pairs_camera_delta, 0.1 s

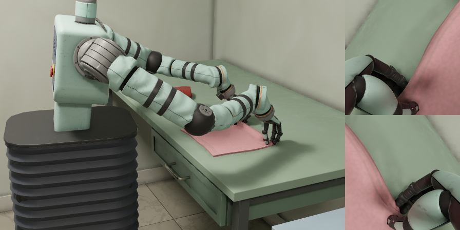R 335 91 1639, -3 95 32, 82 -16 55, 12, tips 13 29 104, 17 53 106, 3 53 105. L 255 27 1819, -4 94 33, -99 0 -12, 16, tips 13 -26 104, 18 -57 106, 4 -53 105. Base. Camera 1445, 0 -94 -33

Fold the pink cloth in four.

R: position x=-2 y=+5 z=-1 rotation rx=-0.3 ry=-0.1 rz=+0.2 grip=-7 thumb thumb_x=+0 thumb_y=+2 thumb_z=+1 index index_x=+0 index_y=-7 index_z=+0 middle middle_x=+0 middle_y=-5 middle_z=+0 | L: position x=-4 y=+4 z=+1 rotation rx=+0.1 ry=-0.1 rz=+0.5 grip=-6 thumb thumb_x=+0 thumb_y=-2 thumb_z=+1 index index_x=+0 index_y=+6 index_z=+0 middle middle_x=+0 middle_y=+5 middle_z=+0 | base forward=+0 left=+0 turn_left=+0.0
